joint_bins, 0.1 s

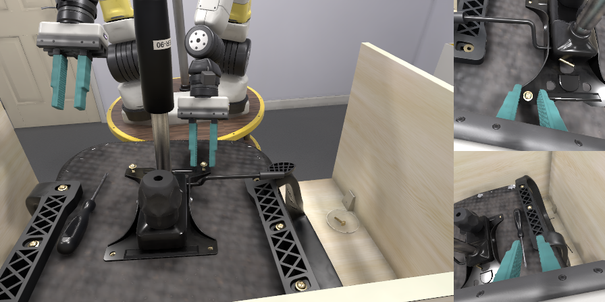R joints 7 -14 11 131 -35 25 33, 522 -202 410, 65 -12 -75, -12 -99 5, 28. L joints -18 9 4 143 -101 14 105, 503 32 236, 55 -11 -83, -19 -98 0, 30. Camera 1071 21 645, -82 10 -56, 13 99 -2

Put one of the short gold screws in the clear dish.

128 128 128 128 128 128 128 64 128 128 128 128 129 128 127 70
